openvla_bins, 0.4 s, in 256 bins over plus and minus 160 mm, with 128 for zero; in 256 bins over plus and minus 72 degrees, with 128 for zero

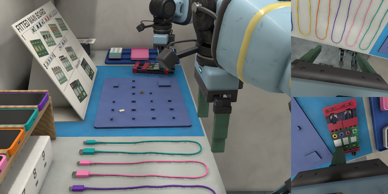R 61 -120 1202, 1 91 42, 19 -41 89, 0. L 114 52 573, 0 91 41, -4 -41 91, 110. Base. Camera 426, 0 -91 -41

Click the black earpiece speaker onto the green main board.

128 135 131 128 128 128 0 128 128 128 128 128 128 255 128 128 128
